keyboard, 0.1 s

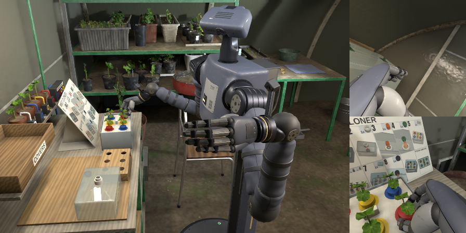R -285 707 1494, -39 81 -44, -76 -1 65, 15, tips 16 26 124, 15 67 125, 6 45 63, -10 43 56, -22 41 51. L 47 298 577, -96 13 23, 27 36 89, 96, tips 15 12 123, 21 -106 124, 4 -106 125, -13 -107 122, -28 -104 102. Base. Camera 828, 0 43 90, 100 0 0

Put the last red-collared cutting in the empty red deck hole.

R> d2 r4 w2 z4 thumb 0 -2 0 index 0 2 0
